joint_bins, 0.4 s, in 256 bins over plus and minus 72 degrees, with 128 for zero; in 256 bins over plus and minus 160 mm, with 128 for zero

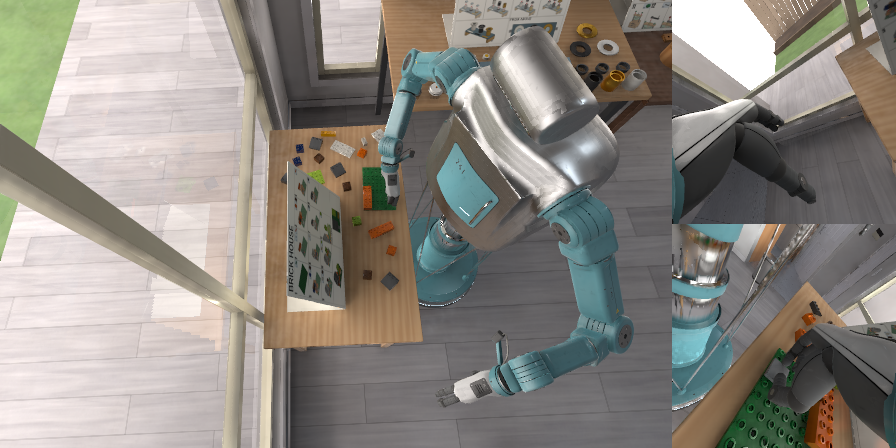R joints -19 50 -35 111 50 -30 -41, 193 -205 17, 0 0 -100, 41 91 0, 7, tips 18 31 106, 18 62 108, 7 44 74. L joints -7 51 22 120 51 -78 10, 400 439 282, 0 0 -100, -100 0 0, 96, tips 15 12 123, 21 -106 124, 4 -106 125. Torso joints 402. Base. Camera 648 279 1332, -15 -34 -93, -89 45 -2

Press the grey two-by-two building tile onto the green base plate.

130 127 126 124 130 130 125 15 128 130 128 128 130 128 128 128 128 128 128 128 128 128 128 128 255 128 128 128 128 128 128 128 128 128 128 128 128 128
